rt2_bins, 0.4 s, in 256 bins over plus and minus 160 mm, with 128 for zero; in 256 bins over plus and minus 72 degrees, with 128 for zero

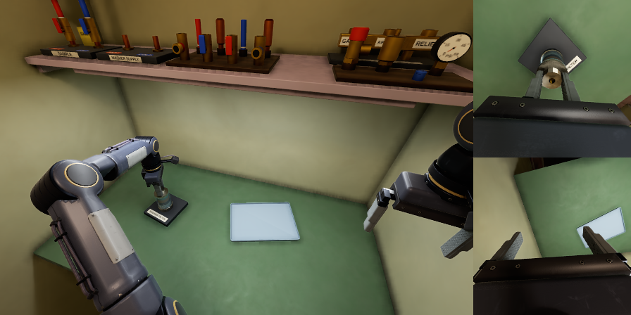R 356 -163 416, 0 0 -100, 0 100 0, 110. L 447 568 133, 0 0 -100, -84 -55 0, 32. Base. Camera 52 38 742, 73 33 -60, 41 -91 0

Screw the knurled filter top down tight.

0 128 128 128 128 128 128 0 128 128 128 128 127 100 204 128 128 128
